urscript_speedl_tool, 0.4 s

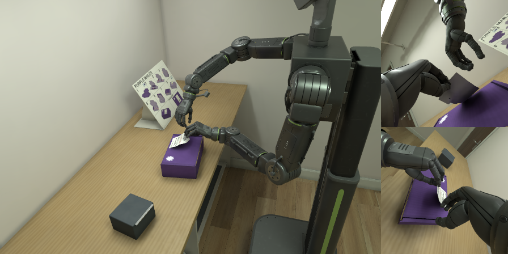R -62 681 1134, 4 100 5, -62 6 -79, 24, tips 12 21 105, 18 58 105, 4 58 105, -10 59 102, -23 60 92. L -60 686 1051, -85 50 15, 49 87 -10, 0, tips 13 -37 103, 18 -43 105, 4 -42 105, -9 -36 100, -23 -39 92. Base. Camera 1629, -4 53 85, 100 7 0

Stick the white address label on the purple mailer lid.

speedl(in_tool([0.011, 0.159, 0.043, 0.00, 0.00, 0.00]), a=5) # right
rq_move(179) # right
set_thumb([0.000, 0.000, 0.000]) # right
set_index([0.000, 0.000, 0.000]) # right
set_middle([0.000, 0.000, 0.000]) # right
set_ring([0.000, 0.000, 0.000]) # right
set_little([0.000, 0.000, 0.000]) # right
speedl(in_tool([0.000, 0.072, 0.003, 0.00, 0.00, 0.00]), a=5) # left
rq_move(255) # left
set_thumb([0.000, 0.000, 0.000]) # left
set_index([0.000, 0.000, 0.000]) # left
set_middle([0.000, 0.000, 0.000]) # left
set_ring([0.000, 0.000, 0.000]) # left
set_little([0.000, 0.000, 0.000]) # left
set_base([0.000, 0.000, 0.000])
